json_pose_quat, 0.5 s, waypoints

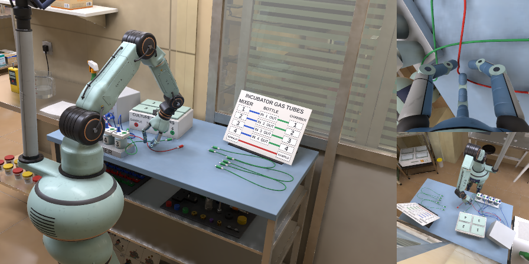R 445 37 40, -19 38 -90, 39 -82 -43, 24, tips 0 -20 147, 17 10 146, -18 10 147. Base. Camera -963 -969 897, 80 43 -42, 49 -87 5
{"arm": {"position": [0.445, 0.037, 0.040], "rotation": [0.212, -0.952, -0.215, 0.051], "gripper": 0.024, "thumb": [0.000, -0.020, 0.147], "index": [0.017, 0.010, 0.146], "middle": [-0.018, 0.010, 0.147]}, "base": [0.000, 0.000, 0.000]}

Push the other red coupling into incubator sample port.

{"arm": {"position": [0.424, 0.039, 0.085], "rotation": [0.332, -0.932, -0.138, 0.055], "gripper": 0.025, "index": [0.018, 0.010, 0.146]}}
